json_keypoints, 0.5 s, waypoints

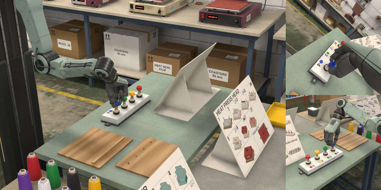R 467 126 98, 0 0 -100, -18 98 0, 21, tips 20 37 148, 31 77 150, 8 76 150, -14 49 78. Base. Camera 1587 -1248 988, -52 74 -43, 82 57 -2
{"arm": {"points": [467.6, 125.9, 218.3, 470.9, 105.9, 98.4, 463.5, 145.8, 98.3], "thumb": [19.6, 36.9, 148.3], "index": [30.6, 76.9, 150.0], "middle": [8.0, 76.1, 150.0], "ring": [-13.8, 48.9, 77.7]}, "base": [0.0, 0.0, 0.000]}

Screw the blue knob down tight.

{"arm": {"points": [464.7, 125.8, 218.5, 457.3, 115.1, 98.6, 471.8, 135.2, 98.5], "thumb": [20.3, 46.2, 145.8], "index": [29.6, 71.7, 149.0], "middle": [7.9, 70.1, 148.1], "ring": [-13.8, 49.9, 71.6]}, "base": [0.1, -0.1, 0.000]}
